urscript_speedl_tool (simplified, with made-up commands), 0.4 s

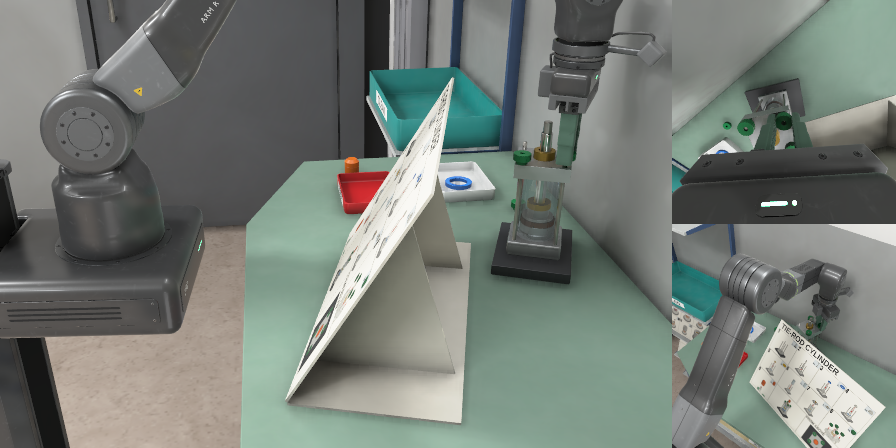R 309 350 934, 0 100 0, -43 0 -90, 21. Base. Camera 531, -1 44 90, 100 2 0

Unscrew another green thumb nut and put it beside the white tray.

speedl(in_tool([-0.008, -0.003, -0.071, 0.00, -0.01, 0.06]), a=5)
rq_move(255)
set_base([0.000, 0.000, 0.000])
